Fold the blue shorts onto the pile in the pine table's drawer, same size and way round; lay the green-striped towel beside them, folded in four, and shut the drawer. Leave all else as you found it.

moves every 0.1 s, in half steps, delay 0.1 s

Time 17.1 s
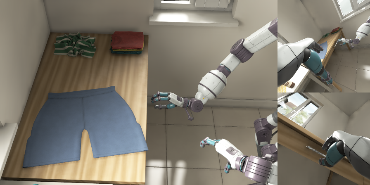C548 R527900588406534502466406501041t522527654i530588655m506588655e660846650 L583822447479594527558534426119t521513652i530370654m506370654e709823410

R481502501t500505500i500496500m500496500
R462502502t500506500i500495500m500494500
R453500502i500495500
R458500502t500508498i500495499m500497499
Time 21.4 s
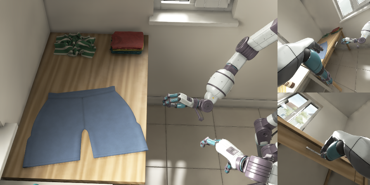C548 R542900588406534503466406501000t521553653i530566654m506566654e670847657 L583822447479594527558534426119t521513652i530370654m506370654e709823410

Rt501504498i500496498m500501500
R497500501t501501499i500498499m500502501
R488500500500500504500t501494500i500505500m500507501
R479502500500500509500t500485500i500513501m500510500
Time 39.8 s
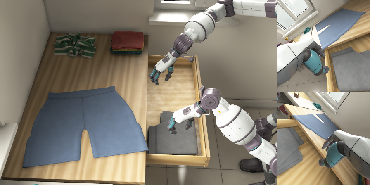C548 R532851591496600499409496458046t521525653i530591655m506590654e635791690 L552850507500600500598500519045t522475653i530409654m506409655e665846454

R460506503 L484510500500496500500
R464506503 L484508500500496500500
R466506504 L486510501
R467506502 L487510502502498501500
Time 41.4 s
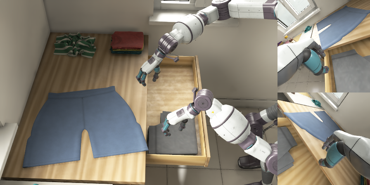C548 R515853591499600500410499457046t521525653i530591655m506590654e623791680 L544854507500600500597500524045t522475653i530409654m506409655e661847458

B552500500
B560500500
B561500500
B556500500
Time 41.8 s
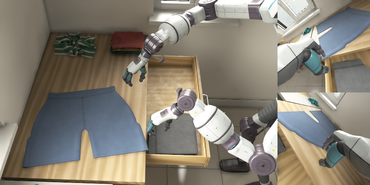C548 R493855591500600500410500457046t521525653i530591655m506590654e605791680 L522855507500600500597500524045t522475653i530409654m506409655e642847458

L504496500 B546500500
B532500499
B515500499
hold
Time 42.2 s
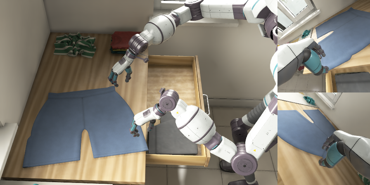C548 R475855591500600500410501457046t521525653i530591655m506590654e585791680 L504855507501600500597499524045t522475653i530409654m506409655e622847458

hold
hold
hold
hold
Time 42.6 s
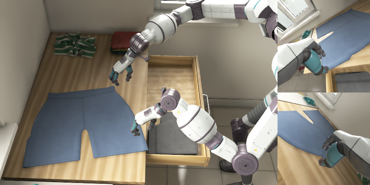C548 R477853591499600500410500457046t521525653i530591655m506590654e585791680 L506854507500600500597500524045t522475653i530409654m506409655e622847458

hold
hold
hold
hold
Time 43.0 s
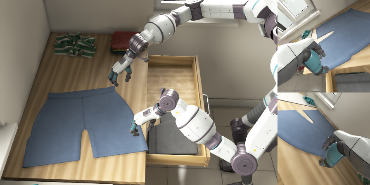C548 R476854591500600500410500457046t521525653i530591655m506590654e585791680 L505854507500600500597500524045t522475653i530409654m506409655e621847458

hold
R481514494 L493518501
R465524490500498500500 L487534499
R459534487500496500500 L486544501
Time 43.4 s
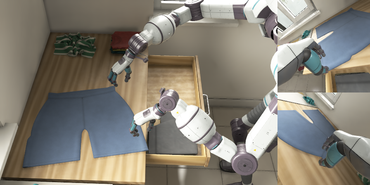C548 R474856591500600500410500457046t521525653i530591655m506590654e584791679 L505856507500600500597500524045t522475653i530409654m506409655e621847458

R463534489 L487540499
R471536491500498500500 L490538501
R476536494 L495536502
R482536495500498500500 L496534503
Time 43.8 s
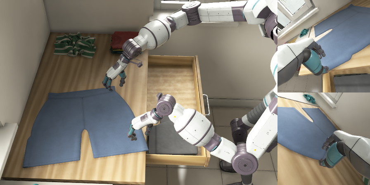C548 R467863589500600500411501455046t521525653i530591655m506590654e580794672 L502864507501600500597499524045t522475653i530409654m506409655e623848460

R486536497 L497532501
R490534497499498502500 L496530498
R495532497 L498528499
R496528500500498500500 L498524499
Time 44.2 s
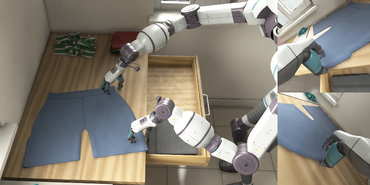C548 R465870588500600500411500454046t521525653i530591655m506590654e578797668 L502871507501600500597499524045t522475653i530409654m506409655e625849461

R496522500e497502494 L500520500
R497520501e498500495 L500516500
R500518500 L500516500
R501510498
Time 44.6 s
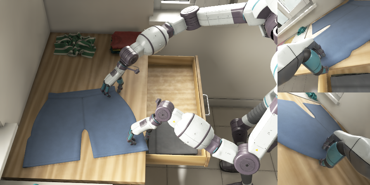C548 R464875588501600500412501453046t521525653i530591655m506590654e578798666 L501874507500600500597500524045t522475653i530409654m506409655e626850461

R500506500 L500508500500498500500
Lm500499500
hold
hold
